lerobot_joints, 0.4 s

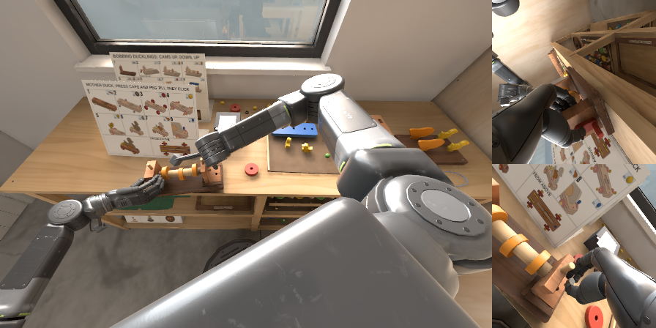R joints 81 31 -103 117 40 -87 103, 423 -90 79, -6 -3 -100, 98 -19 -5, 8, tips 15 35 125, 24 57 126, 6 58 126, -10 43 56, -22 42 51. L joints 23 46 -38 91 122 -52 -167, 468 138 63, 74 -60 -31, 65 75 9, 39, tips 15 -20 125, 22 -73 125, 4 -73 125, -13 -74 122, -28 -76 109. Torso joints 324. Base. Head -27 55. Camera 65 -31 603, 49 -26 -83, -46 -89 1
{"right_j1.pos": 80.8, "right_j2.pos": 30.8, "right_j3.pos": -102.7, "right_j4.pos": 116.7, "right_j5.pos": 40.3, "right_j6.pos": -87.3, "right_j7.pos": 103.2, "right_grip.pos": 8, "right_thumb_x.pos": 15.4, "right_thumb_y.pos": 34.8, "right_thumb_z.pos": 124.6, "right_index_x.pos": 23.8, "right_index_y.pos": 57.4, "right_index_z.pos": 125.8, "right_middle_x.pos": 6.3, "right_middle_y.pos": 57.9, "right_middle_z.pos": 125.6, "right_ring_x.pos": -10.1, "right_ring_y.pos": 43.3, "right_ring_z.pos": 55.6, "right_little_x.pos": -22.0, "right_little_y.pos": 41.9, "right_little_z.pos": 50.8, "left_j1.pos": 23.2, "left_j2.pos": 45.6, "left_j3.pos": -37.8, "left_j4.pos": 91.1, "left_j5.pos": 121.5, "left_j6.pos": -52.1, "left_j7.pos": -166.8, "left_grip.pos": 40, "left_thumb_x.pos": 15.3, "left_thumb_y.pos": -19.7, "left_thumb_z.pos": 124.6, "left_index_x.pos": 21.6, "left_index_y.pos": -73.5, "left_index_z.pos": 125.2, "left_middle_x.pos": 3.7, "left_middle_y.pos": -73.4, "left_middle_z.pos": 125.2, "left_ring_x.pos": -12.5, "left_ring_y.pos": -74.0, "left_ring_z.pos": 121.7, "left_little_x.pos": -27.8, "left_little_y.pos": -76.1, "left_little_z.pos": 109.0, "t1.pos": 323.8, "forward.pos": 0.0, "left.pos": 0.0, "turn_left.pos": 0.0, "pan.pos": -27.2, "tilt.pos": 55.5}

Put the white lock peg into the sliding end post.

{"right_j1.pos": 79.9, "right_j2.pos": 29.4, "right_j3.pos": -103.2, "right_j4.pos": 117.2, "right_j5.pos": 39.3, "right_j6.pos": -87.9, "right_j7.pos": 104.1, "right_grip.pos": 0, "right_thumb_x.pos": 17.1, "right_thumb_y.pos": 46.5, "right_thumb_z.pos": 121.2, "right_index_x.pos": 22.4, "right_index_y.pos": 51.1, "right_index_z.pos": 123.7, "right_middle_x.pos": 6.0, "right_middle_y.pos": 52.1, "right_middle_z.pos": 123.3, "right_ring_x.pos": -10.2, "right_ring_y.pos": 43.6, "right_ring_z.pos": 55.3, "right_little_x.pos": -21.7, "right_little_y.pos": 41.9, "right_little_z.pos": 50.8, "left_j1.pos": 23.3, "left_j2.pos": 45.7, "left_j3.pos": -37.9, "left_j4.pos": 91.0, "left_j5.pos": 121.4, "left_j6.pos": -52.3, "left_j7.pos": -166.9, "left_grip.pos": 25, "left_thumb_x.pos": 16.2, "left_thumb_y.pos": -43.7, "left_thumb_z.pos": 118.6, "left_index_x.pos": 21.1, "left_index_y.pos": -53.4, "left_index_z.pos": 119.4, "left_middle_x.pos": 3.6, "left_middle_y.pos": -73.4, "left_middle_z.pos": 125.2, "left_ring_x.pos": -12.5, "left_ring_y.pos": -74.3, "left_ring_z.pos": 121.9, "left_little_x.pos": -27.3, "left_little_y.pos": -76.4, "left_little_z.pos": 109.0, "t1.pos": 323.6, "forward.pos": 0.0, "left.pos": -0.1, "turn_left.pos": 0.0, "pan.pos": -27.3, "tilt.pos": 55.4}
